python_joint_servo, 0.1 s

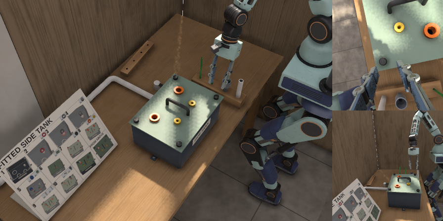R joints 18 30 57 134 -31 22 -31, 313 261 222, -1 28 -96, 100 4 1, 44. Torso joints 338. Base. Camera -113 1239 1324, 36 -52 -78, -82 -57 -1
arm.servo_j([0.314, 0.529, 1.001, 2.340, -0.544, 0.384, -0.536])
arm.gripper.move(0.044)
torso.move(0.338)
base.move(0.000, 0.000, 0.000)

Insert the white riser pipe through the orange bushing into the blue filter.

arm.servo_j([0.416, 0.562, 1.085, 2.358, -0.597, 0.471, -0.665])
